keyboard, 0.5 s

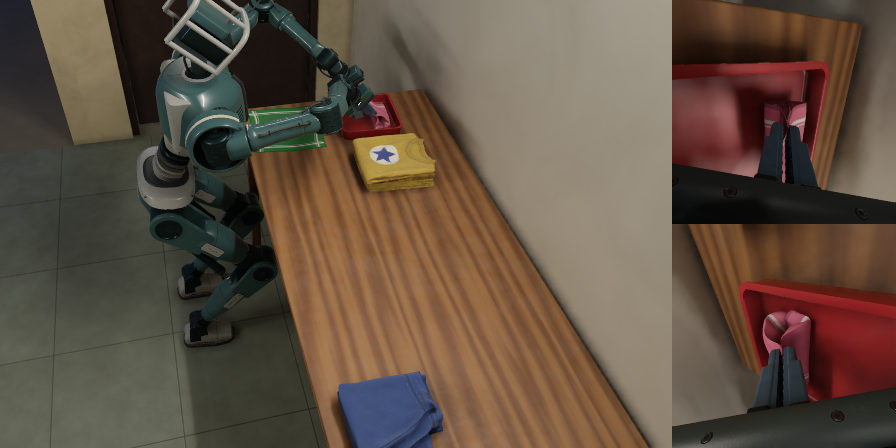R 191 1312 1857, 60 72 36, -67 69 -26, 3. L 165 1312 1949, 66 75 8, 75 -66 -1, 5. Base. Camera 1384, 3 71 70, 100 -5 0

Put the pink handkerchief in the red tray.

R> a18 f19 s5 x3 L> a18 f18 s4 z2
